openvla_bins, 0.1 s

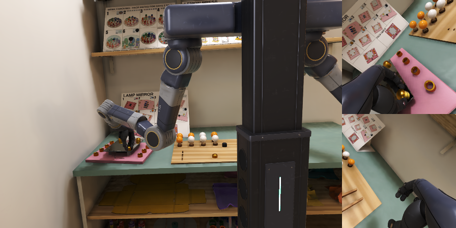R 542 -85 1271, 1 94 33, -34 -31 89, 50, tips 15 14 124, 24 79 126, 6 79 125, -10 41 66, -22 39 60. L -206 158 1285, 6 98 21, -38 22 -90, 17, tips 16 -30 124, 24 -62 125, 6 -62 125, -10 -41 57, -22 -41 52. Base. Camera 460, -6 -98 -20

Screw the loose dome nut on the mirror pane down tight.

128 128 128 128 128 128 133 128 128 128 128 128 128 128 128 128 128 128 128 128 128 128 128 128 128 129 145 132 48 128 130 128 128 127 128 128 128 128 128 128 128 128 128 128 128 128 128
